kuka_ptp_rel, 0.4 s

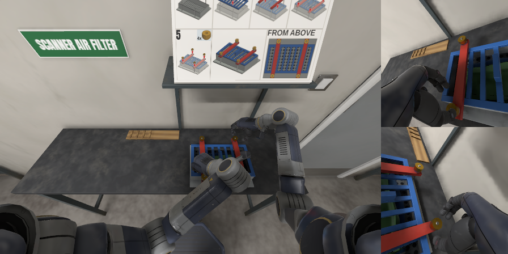R joints 42 36 -33 83 50 -87 -46, 537 -252 129, 2 2 -100, 70 71 3, 42, tips 15 18 124, 24 75 125, 6 76 126, -10 40 67, -21 39 60. L joints -69 26 9 94 -46 -115 73, 353 -62 128, 0 0 -100, -82 -57 0, 42, tips 15 -18 124, 24 -75 125, 7 -76 125, -10 -40 66, -21 -39 60. Torso joints 686. Base. Head 0 49. Camera 111 -2 685, 66 0 -75, 0 -100 0

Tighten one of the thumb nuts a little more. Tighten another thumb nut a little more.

R: PTP_REL {A1 -1.75, A2 0.15, A3 -1.06, A4 -1.67, A5 -2.03, A6 1.67, A7 1.57}
R: GRIP(41.9)
L: PTP_REL {A1 -11.99, A2 1.15, A3 13.39, A4 -2.09, A5 -6.40, A6 0.13, A7 5.07}
L: GRIP(42.0)
